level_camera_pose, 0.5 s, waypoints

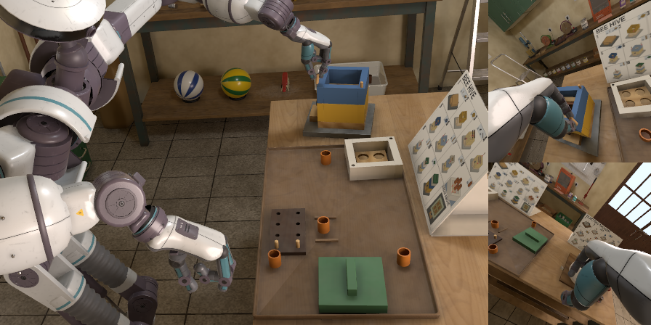R -148 773 732, -1 100 0, 100 1 -9, 21, tips 21 29 153, 23 86 155, 9 55 93. L 146 816 1632, 0 100 -1, -93 -1 -38, 0, tips 21 -47 153, 25 -71 155, 9 -56 79. Base. Camera 1054, -6 57 82, 99 10 0
R463693433499600500600501491021t500500500i500500500m500500500 L536704658500600499407499462000t500500500i500500500m500500500 B500500500

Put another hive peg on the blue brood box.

L547701692500600500416500446001t501490497i501510497
